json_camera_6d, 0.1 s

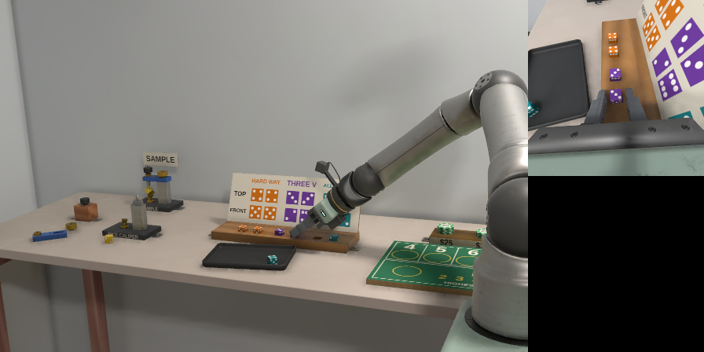R 81 127 1708, -69 54 48, 42 -24 88, 28. Base. Camera 1374, -5 -97 -24
{"arm": {"position": [0.081, 0.127, 1.708], "rotation": [-0.589, -0.806, 0.059, 0.416, -0.239, 0.878], "gripper": 0.028}, "base": [0.000, 0.000, 0.000]}

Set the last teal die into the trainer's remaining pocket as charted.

{"arm": {"position": [0.081, 0.124, 1.707], "rotation": [-0.590, -0.806, 0.059, 0.415, -0.240, 0.878], "gripper": 0.028}, "base": [0.000, 0.000, 0.000]}
